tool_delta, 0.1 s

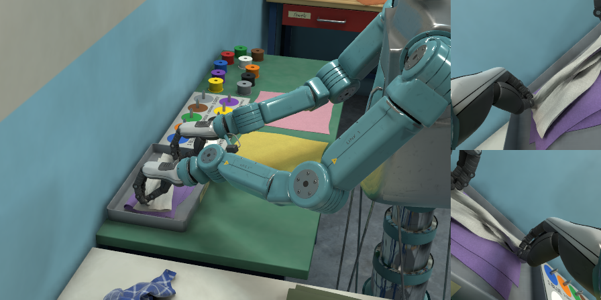R -103 876 1498, -42 90 10, -88 -43 21, 0, tips 17 39 122, 21 55 123, 4 46 125. L -173 878 1309, -42 90 10, 88 43 -21, 0, tips 16 -41 123, 21 -54 125, 5 -47 125. Base. Camera 917, 1 49 87, 100 -2 0

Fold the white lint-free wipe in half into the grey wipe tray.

R500498501t499508497i500498499m501495497 L499501501500500500500t501483493i500513495m500506496 B500500500
